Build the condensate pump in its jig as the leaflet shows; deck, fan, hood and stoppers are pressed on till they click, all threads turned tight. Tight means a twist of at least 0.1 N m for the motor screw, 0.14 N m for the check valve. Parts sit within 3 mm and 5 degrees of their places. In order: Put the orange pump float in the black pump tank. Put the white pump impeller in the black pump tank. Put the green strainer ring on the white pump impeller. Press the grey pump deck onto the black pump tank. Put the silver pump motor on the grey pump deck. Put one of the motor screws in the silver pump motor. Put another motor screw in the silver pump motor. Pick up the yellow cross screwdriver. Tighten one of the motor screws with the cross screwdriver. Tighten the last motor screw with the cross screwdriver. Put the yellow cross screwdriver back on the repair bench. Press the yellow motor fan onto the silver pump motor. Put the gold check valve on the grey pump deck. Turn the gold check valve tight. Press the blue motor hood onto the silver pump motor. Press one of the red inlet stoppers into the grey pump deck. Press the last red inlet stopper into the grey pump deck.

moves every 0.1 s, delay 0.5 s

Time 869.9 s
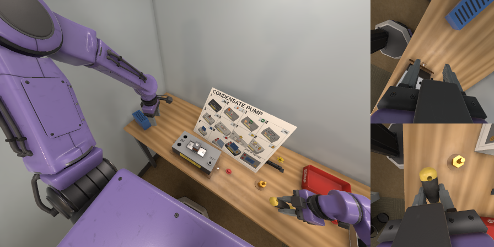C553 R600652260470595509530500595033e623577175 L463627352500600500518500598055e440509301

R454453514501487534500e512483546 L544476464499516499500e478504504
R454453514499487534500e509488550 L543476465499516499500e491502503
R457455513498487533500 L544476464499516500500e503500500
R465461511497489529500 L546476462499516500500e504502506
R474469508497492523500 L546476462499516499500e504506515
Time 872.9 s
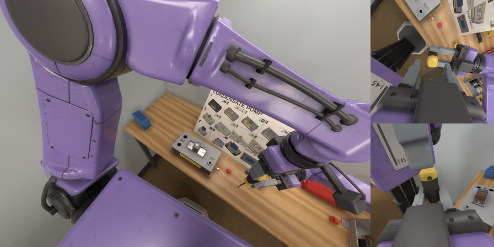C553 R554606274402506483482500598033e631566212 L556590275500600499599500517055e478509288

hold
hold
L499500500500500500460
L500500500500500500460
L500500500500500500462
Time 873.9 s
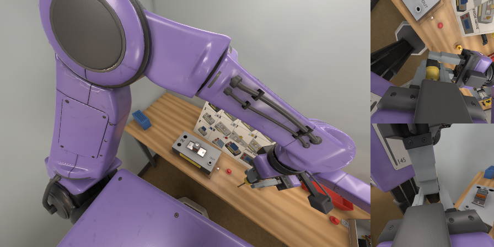C553 R553606274402506483483500598033e631566212 L556602275500600499599500517028e481512289

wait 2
R505499501
R515499502
R526498504
R534498506
R535498506
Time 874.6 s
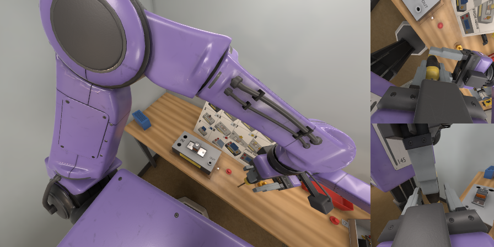C553 R554606274402506483483500598056e631566212 L557602275500600499599500517028e481512289

R530499506
R520499504
R509499502
hold
hold
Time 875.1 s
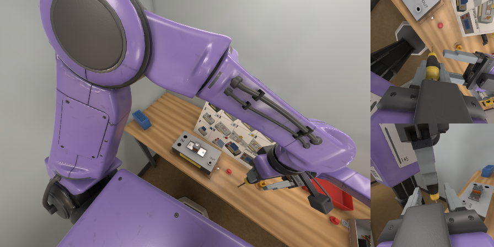C553 R564605276402506483483500598056e631566211 L557602275500600499599500517028e481512289

R500500500
hold
L495499506500496500500
L487498516500490500500
L479496527500484499500
L474495533500481499500
L472494536500479500500e472491506
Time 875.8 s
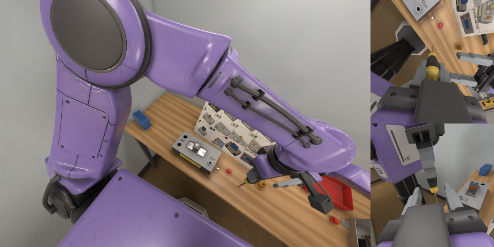C553 R571605277402506483483500598056e631566211 L557602275500600499599500517028e481512289

L472494537500478501500e473493506
L472495537500478501500e474493504
L472495537501478501500e475493501
L472496536501478501500
L472497537501478500500
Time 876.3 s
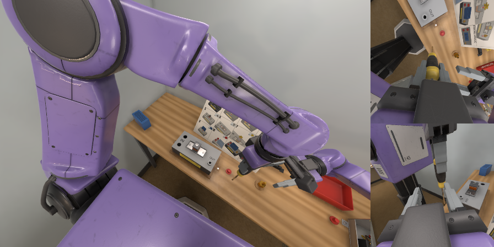C553 R571605277402505483483500598056e631566211 L550601283501600499594499534028e474509290

L471500536500479500500
L472503537500479500500
L476510530500481501500e490501503
L485518520501486501500e500503505
L493519510501492501500e505503505
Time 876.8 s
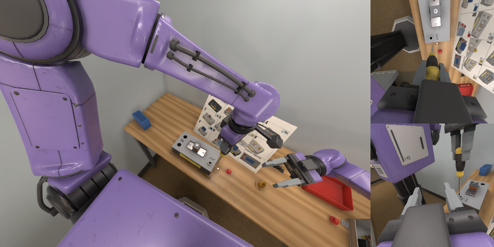C553 R571605277402505483483500598056e631566211 L537599301501600500576500565028e462506292

L498512503e505501502
L500504500500499500500e502500500
L500500499
hold
hold
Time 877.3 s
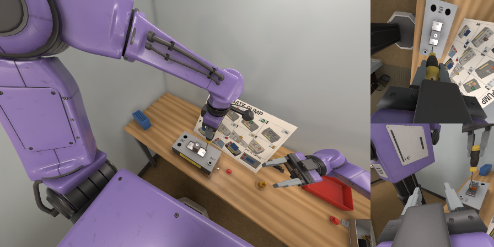C553 R571605277402506483483500598056e631566211 L525602315501600500552500586028e456505293

L500502500
L500505500
L499506500
L499506500
L499506500
